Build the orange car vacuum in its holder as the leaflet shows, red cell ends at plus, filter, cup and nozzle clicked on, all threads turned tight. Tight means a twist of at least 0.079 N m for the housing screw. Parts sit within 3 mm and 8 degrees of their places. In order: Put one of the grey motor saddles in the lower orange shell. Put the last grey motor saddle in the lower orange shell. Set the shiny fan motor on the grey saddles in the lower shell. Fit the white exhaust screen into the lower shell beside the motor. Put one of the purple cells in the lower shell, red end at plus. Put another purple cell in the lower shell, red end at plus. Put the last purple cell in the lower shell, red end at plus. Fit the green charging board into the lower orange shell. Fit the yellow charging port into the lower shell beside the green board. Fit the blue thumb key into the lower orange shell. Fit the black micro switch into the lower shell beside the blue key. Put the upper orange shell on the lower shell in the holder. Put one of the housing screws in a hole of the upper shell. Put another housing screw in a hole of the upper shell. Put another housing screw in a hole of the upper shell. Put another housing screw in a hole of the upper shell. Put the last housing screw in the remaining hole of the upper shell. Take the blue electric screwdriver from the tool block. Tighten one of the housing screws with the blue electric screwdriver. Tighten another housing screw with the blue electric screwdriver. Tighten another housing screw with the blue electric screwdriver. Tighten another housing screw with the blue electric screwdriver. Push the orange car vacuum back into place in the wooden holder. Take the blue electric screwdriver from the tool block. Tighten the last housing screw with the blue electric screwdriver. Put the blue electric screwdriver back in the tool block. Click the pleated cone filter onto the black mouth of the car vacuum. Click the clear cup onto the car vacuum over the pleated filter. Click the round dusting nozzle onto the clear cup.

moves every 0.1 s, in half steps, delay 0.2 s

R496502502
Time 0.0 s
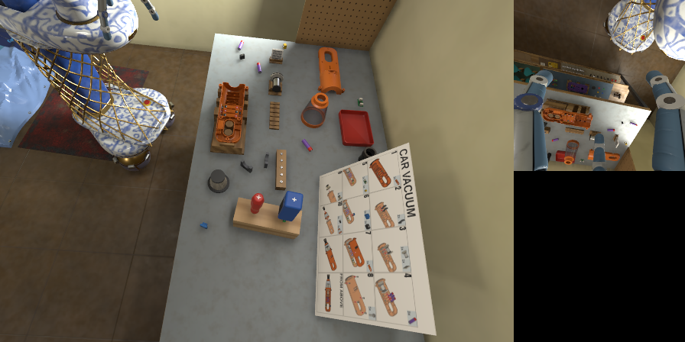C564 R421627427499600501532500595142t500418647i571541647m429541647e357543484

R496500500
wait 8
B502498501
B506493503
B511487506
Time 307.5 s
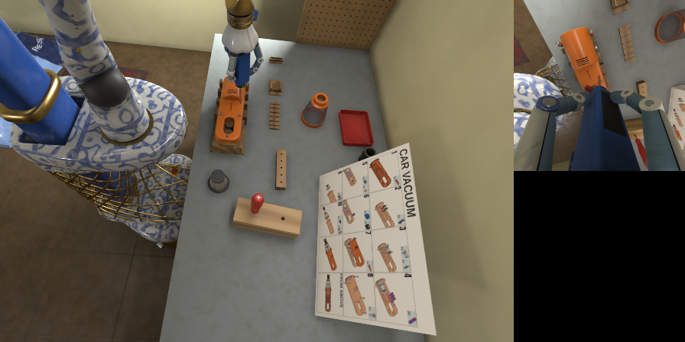C564 R503640400502600498559497419035t500479644i521514645m471508646e425554376

R522494586492548505500
R520492584490548503500i457483467
R521494578490544503500
R514506557494532501500
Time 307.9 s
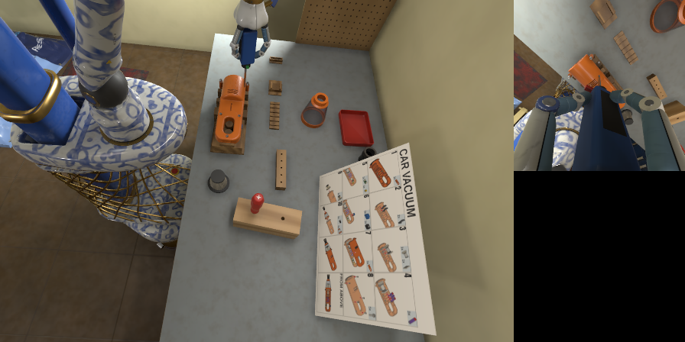C564 R508638418495600491527493404035t500479644i521514645m471509646e447560370

R505518530498516498500e530518513
R499514510500508498500m552491464e514508502
R500506504
Rt500515493
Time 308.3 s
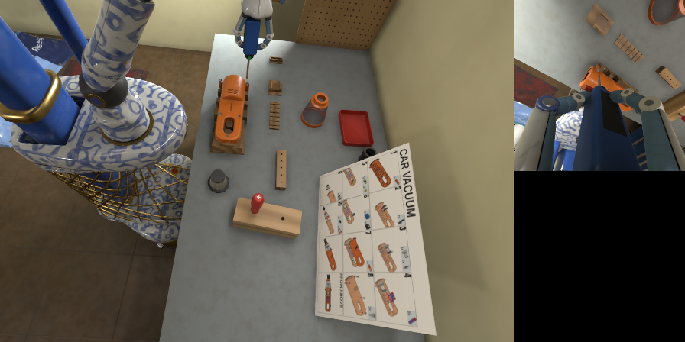C564 R510641428493599488507488401035t500479644i521514645m471509646e460567376

Ri458483467
hold
hold
R508498501499500506500i457484467
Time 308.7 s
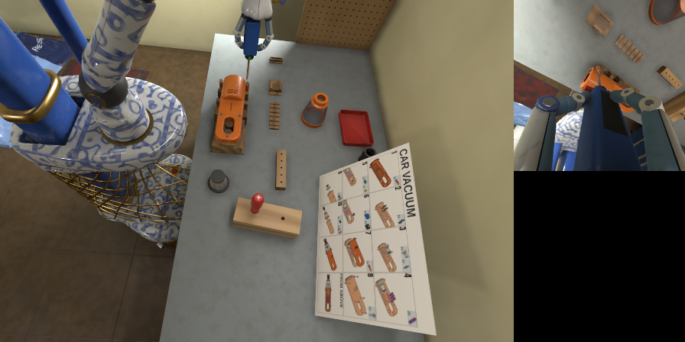C564 R510641429493599488506488401035t500479644i522514645m471509646e460567376

R516498502497500510500
R516500500499500510500t500514493
hold
hold
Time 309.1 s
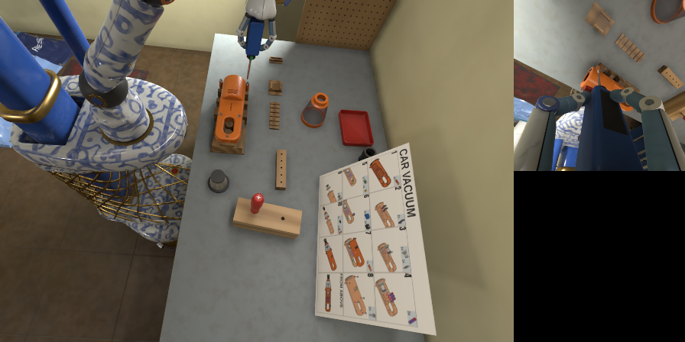C564 R512641429488598487507488401035t500479644i522513645m472510646e464569377

Ri456485467
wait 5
R500496500
Rt500513494
hold
hold
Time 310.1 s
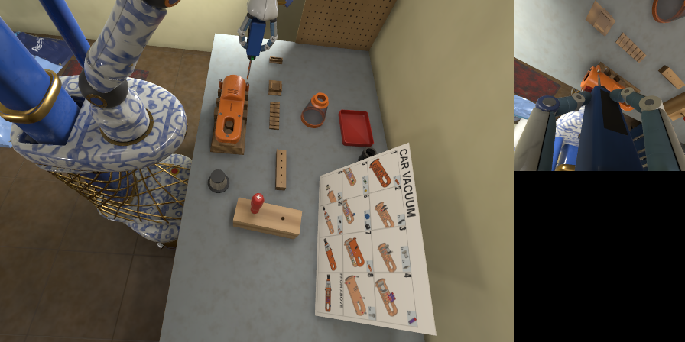C564 R513641429487598487507488401035t500479644i522513645m472510646e465570377

R502506500
R504514502
R504514502
R500510500
R498506496t499513494
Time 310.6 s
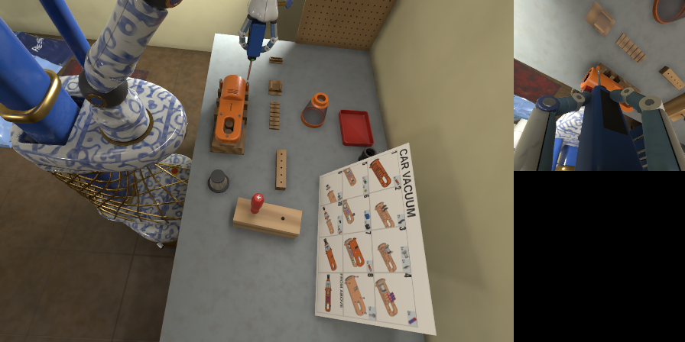C564 R513643429487598487507488401035t500479644i522513645m472510646e466571378

R498502496t499513494
R500500498t499513494
R504500500t499513494
R504498502t499513494
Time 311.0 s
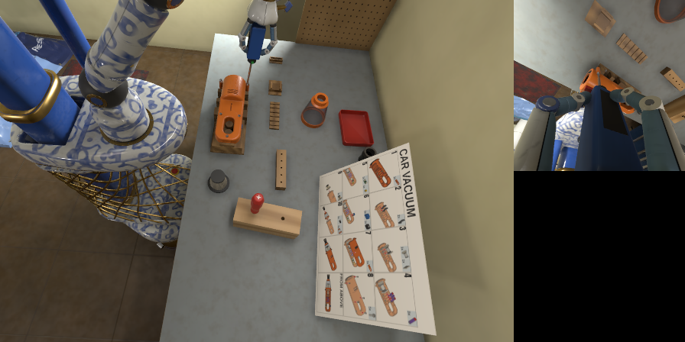C564 R513645429487598487507488401035t500479644i522513645m472510646e466571377

R502498504t499513494
R498498504t499513494
R496498500t499513494
Rt499513494
